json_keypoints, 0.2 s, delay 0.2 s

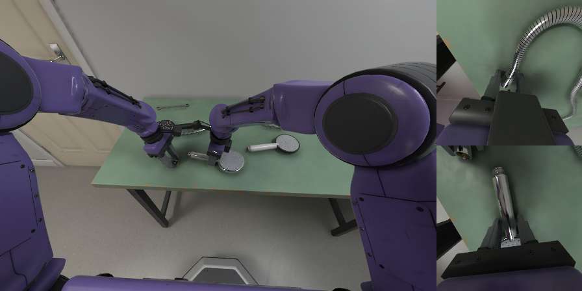R 500 43 16, 4 21 -98, 98 -17 0, 36. L 481 198 16, -5 -27 -96, 98 -20 0, 36. Camera 128 4 522, 65 3 -76, 5 -100 0
{"right": {"points": [494.8, 18.5, 132.9, 472.3, 48.0, 15.5, 527.1, 38.3, 15.7]}, "left": {"points": [488.0, 230.2, 131.3, 508.7, 192.0, 16.1, 454.1, 203.1, 16.0]}}

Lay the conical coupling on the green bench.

{"right": {"points": [495.2, 17.5, 137.6, 469.6, 47.6, 20.2, 530.3, 36.9, 20.4]}, "left": {"points": [488.7, 231.4, 136.1, 512.5, 192.6, 20.8, 452.0, 204.9, 20.7]}}
